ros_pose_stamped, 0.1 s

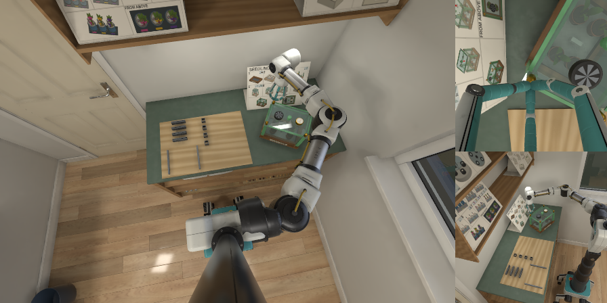R 686 -424 228, 0 0 -100, -86 51 0, 0, tips 0 -7 199, 5 1 200, -5 1 200. Base. Camera 33 -19 1164, 35 -6 -93, -17 -99 0
pose: {position: {x: 0.6861, y: -0.4241, z: 0.2281}, orientation: {x: 0.495, y: -0.869, z: 0.000, w: 0.001}}
gripper: {position: 0.0000}
thumb: {thumb_x: 0.0000, thumb_y: -0.0069, thumb_z: 0.1991}
index: {index_x: 0.0050, index_y: 0.0015, index_z: 0.1997}
middle: {middle_x: -0.0048, middle_y: 0.0015, middle_z: 0.1997}
base: {forward: 0.0000, left: 0.0000, turn_left: 0.000}

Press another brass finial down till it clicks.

pose: {position: {x: 0.6849, y: -0.4240, z: 0.2214}, orientation: {x: 0.495, y: -0.869, z: -0.001, w: 0.001}}
thumb: {thumb_x: 0.0000, thumb_y: -0.0027, thumb_z: 0.1976}
index: {index_x: -0.0013, index_y: -0.0025, index_z: 0.1972}
middle: {middle_x: 0.0014, middle_y: -0.0023, middle_z: 0.1970}
base: {forward: 0.0000, left: 0.0001, turn_left: 0.000}
